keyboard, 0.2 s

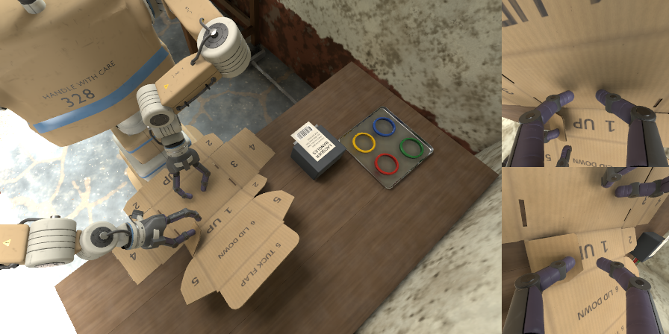R -178 691 99, 63 74 23, 41 -57 71, 28, tips 0 -22 146, 0 23 147. L -191 743 212, 18 83 -53, 83 16 53, 29, tips 0 22 146, 0 -23 146. Base. Camera 1585, -3 93 36, 100 3 0

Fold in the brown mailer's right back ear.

R> d12 f10 s3 k1 x1 L> z11 thumb 0 -1 -1
